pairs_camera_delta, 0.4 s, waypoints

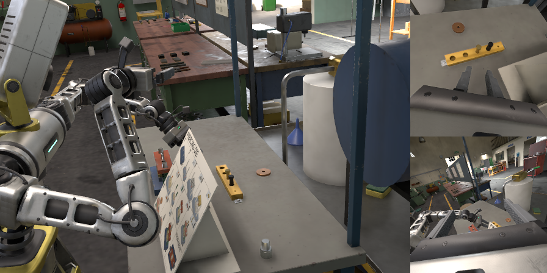R -142 -164 1072, 33 -31 89, 94 8 -32, 110. L -29 59 1468, 70 71 5, -32 37 -87, 32. Base. Camera 703, -9 -93 -37

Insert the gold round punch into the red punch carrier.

R: position x=+0 y=+0 z=+0 rotation rx=+0.0 ry=-0.1 rz=+0.0 | L: position x=+95 y=+29 z=-13 grip=+3 | base forward=+0 left=+0 turn_left=+0.0
